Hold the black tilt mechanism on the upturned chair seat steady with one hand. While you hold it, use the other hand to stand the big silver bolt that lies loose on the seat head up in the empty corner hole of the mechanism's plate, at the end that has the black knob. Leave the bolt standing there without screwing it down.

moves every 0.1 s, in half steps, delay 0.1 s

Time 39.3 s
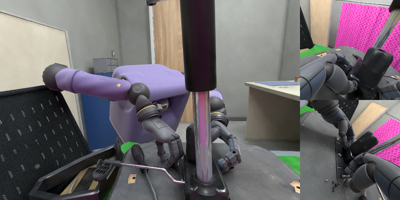C512 R509564346497599489565493424012t517526606i526554606m507554606e422505385 L538561339434557452442500581035t516478605i526427606m507427606e574539452

hold
R499502506500504502500t500506500i500496500m500495500
R499498506500508502500
Rt500506500i500495500e511506494
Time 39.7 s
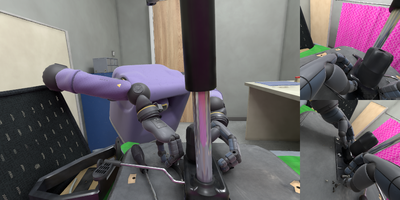C512 R509563346497599488563493423005t517530606i526551606m507551606e422505385 L538561339433557452442500581035t516478605i526427606m507427606e574539452

Rt500505500i500495500m500500501
Rt500505500i500495500m500501500
R499500504t500500499i500495500
Rt500503499i500498499m500498499
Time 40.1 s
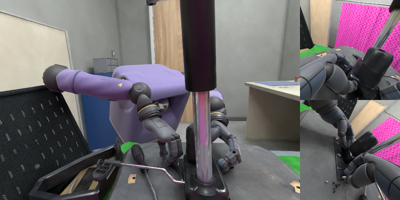C512 R509563346496599488562493422000t517533606i526549607m507549607e422506385 L538561339433557452442500581035t516478605i526427606m507427606e574539452

hold
hold
hold
Rt501502499
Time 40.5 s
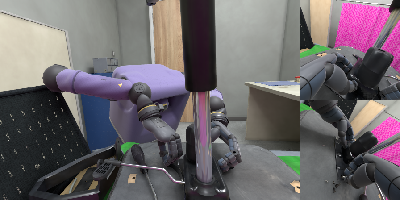C512 R509563346496599488562493422000t516534606i526549606m507549606e422506385 L538561339433557452442500581035t516478605i526427606m507427606e574539452

Rm500499500
hold
hold
hold
hold
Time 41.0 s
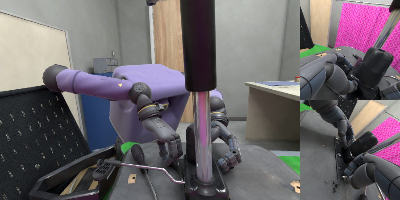C512 R509563346496599488562493422000t516534605i526549606m507549606e422506385 L538561339434557452442500581035t516478605i526427606m507427606e574539452

R501492504489504506500e513500494
R501482506476508510500e518504491
R503478507468506511500e520506489
R501482506468502511500t500501500e520508489
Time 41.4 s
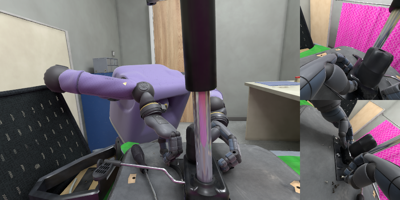C512 R509561346491597477560487421000t517535605i526548606m507548606e424506384 L538561339433557452442500581035t516478605i526427606m507427606e574539452

R501488504468500511500e519510493
R502492502468498511500e524502492
R502490502468496511500
R501494504469494513500
